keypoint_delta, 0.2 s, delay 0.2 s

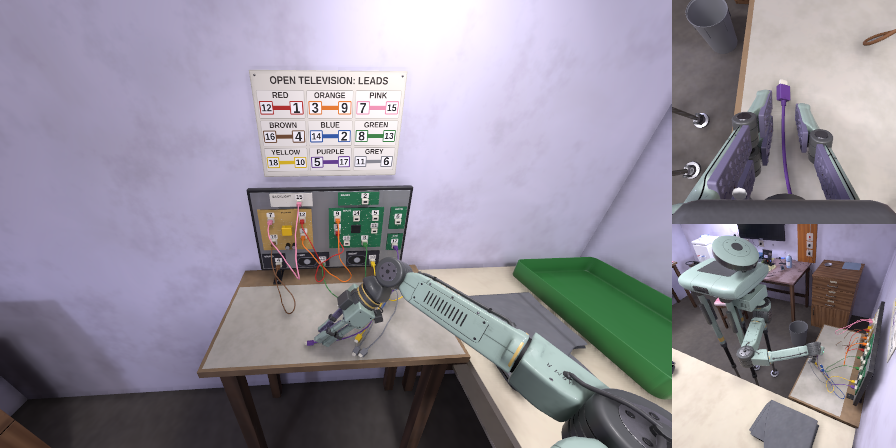R -29 519 393, -67 74 -7, -10 0 99, 22. Base. Head -3 27. Camera 560, 0 45 89, 100 0 0

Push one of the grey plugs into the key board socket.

R540461518526498454506505449 B500500500
